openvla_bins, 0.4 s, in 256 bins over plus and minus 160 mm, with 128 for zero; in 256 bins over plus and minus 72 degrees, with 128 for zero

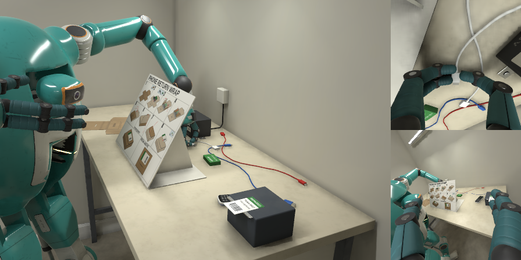R -238 -51 562, 53 -18 83, 79 44 -42, 126, tips 0 -75 146, 12 74 147, -12 74 147. L -21 59 1361, 12 96 26, 58 -28 77, 7, tips 0 15 129, 12 -7 130, -12 -13 131. Base. Camera 497, 1 -95 -32

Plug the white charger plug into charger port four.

128 128 128 128 128 128 255 128 128 128 128 128 128 128 128 128 128 126 127 128 128 128 0 128 127 128 128 129 128 128 129 127 128 128 128
